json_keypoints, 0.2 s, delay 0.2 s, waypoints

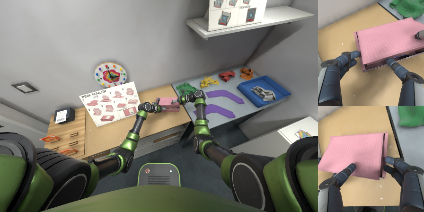R 659 -153 906, 38 29 -88, 19 -95 -24, 65, tips 0 -44 146, 12 40 147, -12 37 146. L 631 6 888, 67 -15 -73, -31 -95 -10, 64, tips 0 44 145, 12 -34 146, -12 -41 146. Base. Camera 104 1 1686, 55 1 -83, 1 -100 0
{"right": {"points": [613.7, -187.8, 1011.1, 651.0, -111.8, 915.8, 667.2, -193.2, 895.6], "thumb": [0.0, -43.9, 146.0], "index": [11.5, 40.2, 146.5], "middle": [-11.5, 37.0, 146.3]}, "left": {"points": [550.8, 23.9, 975.9, 618.1, -33.3, 884.4, 644.2, 46.2, 892.5], "thumb": [0.0, 43.7, 145.0], "index": [11.5, -33.8, 145.9], "middle": [-11.5, -41.2, 146.4]}, "base": [0.0, 0.0, 0.000]}

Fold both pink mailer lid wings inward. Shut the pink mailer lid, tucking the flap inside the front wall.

{"right": {"points": [612.7, -186.1, 1008.9, 649.4, -114.8, 910.4, 667.5, -194.6, 894.6], "thumb": [0.0, -39.9, 145.9], "middle": [-11.5, 40.3, 146.6]}, "left": {"points": [549.2, 25.6, 971.3, 617.9, -30.1, 880.2, 644.4, 47.9, 890.3], "thumb": [0.0, 40.7, 145.0], "index": [11.5, -41.0, 146.1], "middle": [-11.5, -41.0, 146.5]}, "base": [0.1, -0.7, 0.000]}
